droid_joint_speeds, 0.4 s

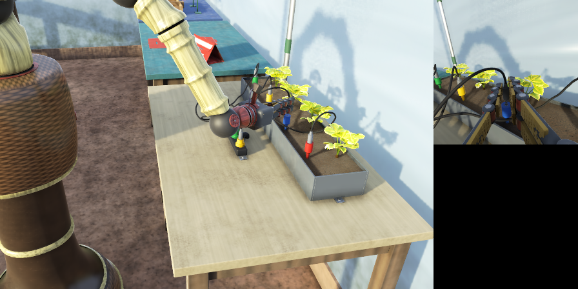R joints 47 60 32 58 115 70 27, 758 -429 169, 97 20 -10, 20 -98 -1, 12. Torso joints 361. Base. Camera -43 -1260 670, 47 72 -50, 84 -54 2

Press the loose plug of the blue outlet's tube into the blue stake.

[-0.01, 0.06, -0.01, -0.05, 0.01, 0.00, -0.01, 1.00, 0.000, 0.000, 0.000, 0.000]
